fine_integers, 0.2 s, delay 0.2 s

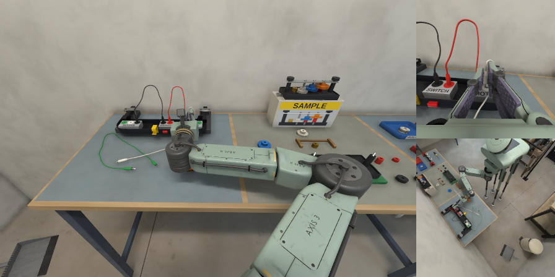R 822 74 106, 100 -1 -6, 0 -100 9, 9. Base. Head 0 38. Camera 242 0 441, 79 0 -61, 0 -100 0
82190,7414,10584,22383,912,21024,862,0,0,0,-8,6614

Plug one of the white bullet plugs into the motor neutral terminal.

83513,6839,10469,22973,28,21310,39,1,-7,-1,-14,6614
